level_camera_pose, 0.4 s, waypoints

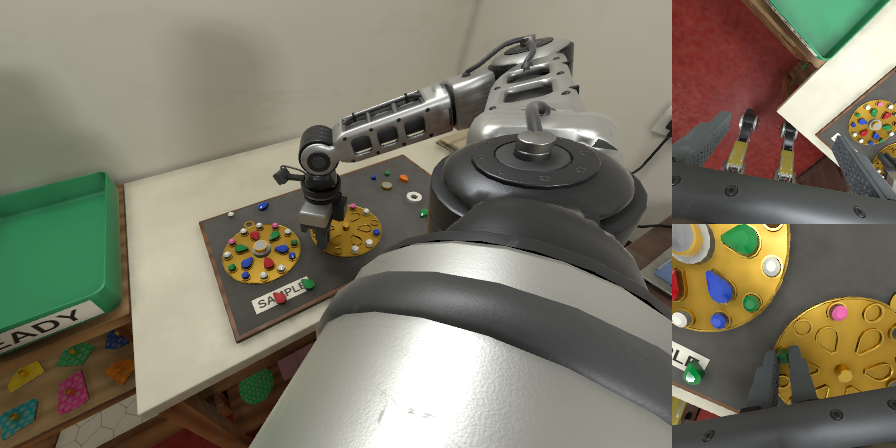R -26 443 396, 0 100 0, 26 0 97, 12. L -359 163 141, 0 100 0, 50 0 87, 110. Base. Head -60 45. Camera 1252, 0 71 71, 100 0 0
R494611349500600500526500597012 L410541285500600500550500587110 B500500500 E500500

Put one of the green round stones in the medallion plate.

R494610349500600500526500596027
